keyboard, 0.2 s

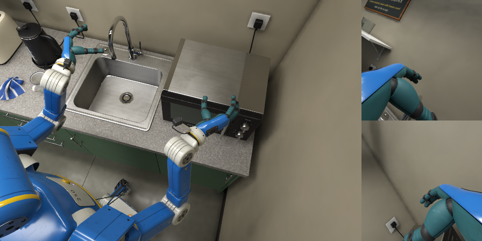R 143 669 392, 17 16 97, 97 -20 -13, 77, tips 15 1 125, 21 93 125, 4 93 125. L -319 683 658, 76 22 62, 58 20 -79, 96, tips 15 12 123, 21 -106 124, 4 -106 125. Base. Camera 1170, 2 90 43, 100 -2 0

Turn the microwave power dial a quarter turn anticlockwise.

R> d25 f38 s3 i3 e1 j7 x9 thumb 0 6 0 index 0 -9 0 middle 0 -8 0
